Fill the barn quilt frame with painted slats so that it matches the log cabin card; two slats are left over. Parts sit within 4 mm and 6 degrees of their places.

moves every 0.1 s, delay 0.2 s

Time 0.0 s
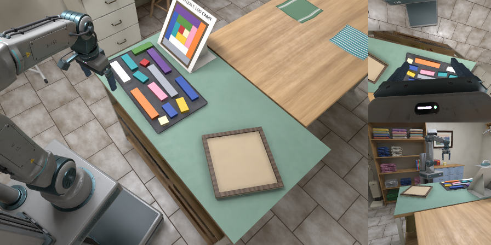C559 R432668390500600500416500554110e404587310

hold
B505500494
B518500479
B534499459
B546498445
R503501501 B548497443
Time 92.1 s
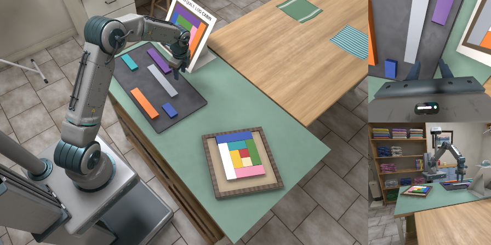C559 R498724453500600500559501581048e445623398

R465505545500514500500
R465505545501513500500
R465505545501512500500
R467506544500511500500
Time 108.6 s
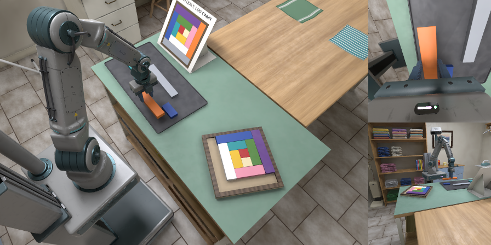C559 R466725412500600500578500563039e430598370

R542493462499486500500
R542493462500487500500
R542494463500487499500
R542494463500487499500
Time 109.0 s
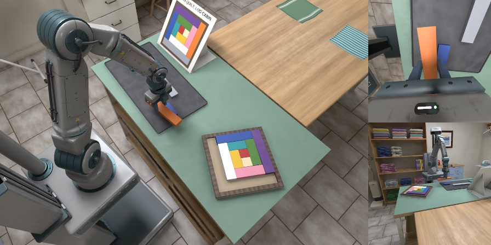C559 R484722396499600500565500576039e439596363

R542495463499486500500
R542495463499486500500
R542495463500487500500
R542495462500487499500
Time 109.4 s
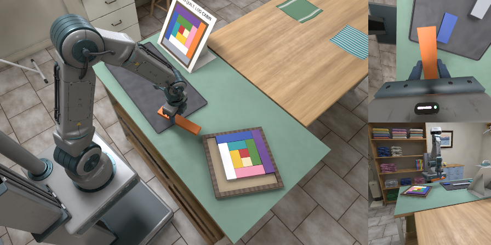C559 R501720381499600500549500587039e448597358

R542496461500487500500
R542496462499486500500
R542497463499486500500
R542497463500487499500
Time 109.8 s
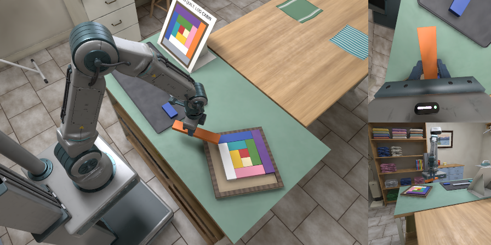C559 R518718365499600500531500595039e458599353

R542497463500487499500
R542497463500487500500
R542498463500487500500
R542498462500487499500
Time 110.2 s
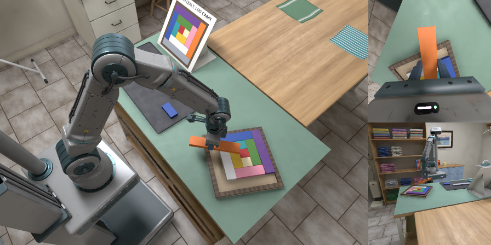C559 R536717350500600500512500599039e470604348

R542498462500486499500
R541499463500487500500
R539500465500489500500
R533500471500493499500
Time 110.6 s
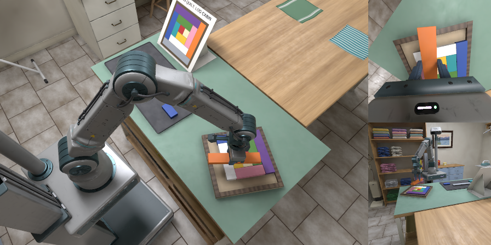C559 R554716334499600500492500600039e482611340

R524499478
R513499489500499499500
hold
hold
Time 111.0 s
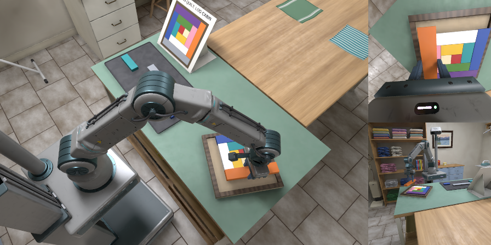C559 R566716322500600500483500599039e490618335

hold
R504507497
R509515494
R508522494499500501500
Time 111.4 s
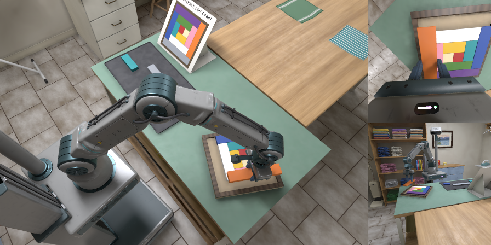C559 R567716322500600500483500599039e490618335

R505525496
R502524498
R501520499
R500515500
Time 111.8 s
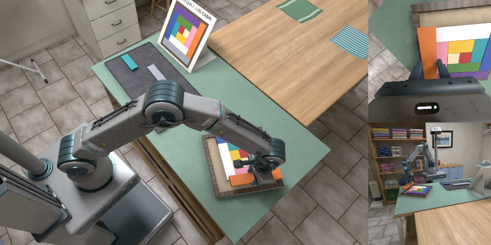C559 R569726320499600499483500599039e495624334

R499512501
R499508501
R499506501
R500505501
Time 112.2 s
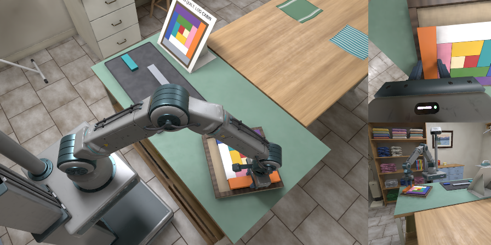C559 R569732320499600499483500599039e497627334

R500505501
R500504501
R499503500500500500514
R500501500500500500503
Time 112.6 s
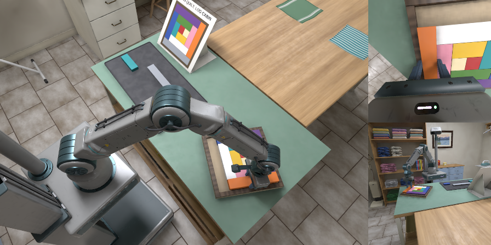C559 R569734321499600499483501599039e498628334

hold
hold
hold
hold
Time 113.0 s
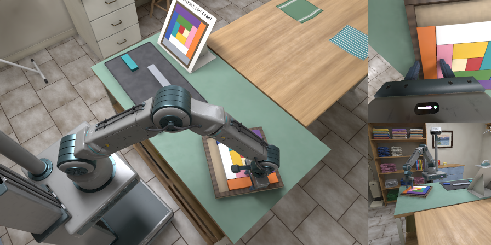C559 R569735321499600499483501599053e498628334

hold
hold
hold
hold
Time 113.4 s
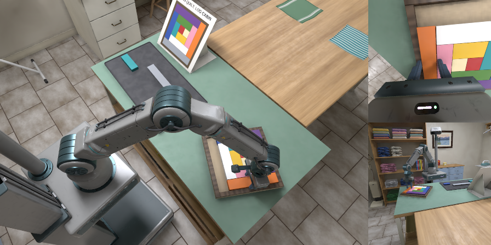C559 R569735321499600499483501599042e498628334

R499487501
R496475505
R487474519500502500500
R476483534500505500506
R470490544500508500500
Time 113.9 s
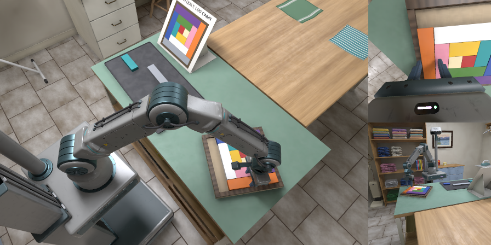C559 R567727324499600499484500599042e494623336

R468494547500510500500
R467497547500511500500
R467498546500512500500
R467497546501512500500
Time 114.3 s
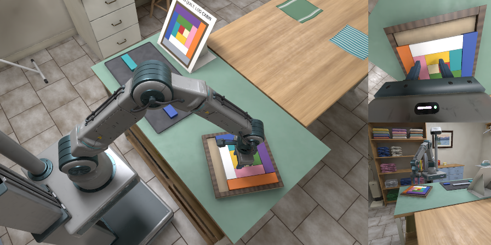C559 R554725343500600499497501600048e484614347

R468497546501512500500
R468497546500512501500
R467498547500511501500
R467498547500511500500
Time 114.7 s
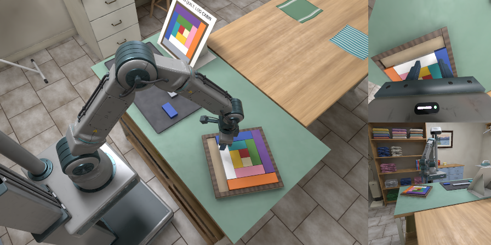C559 R542724359500600500513500599048e476610353

R467498546500512500500
R468499546500512500500
R468500547501511500500
R467500547501511501500
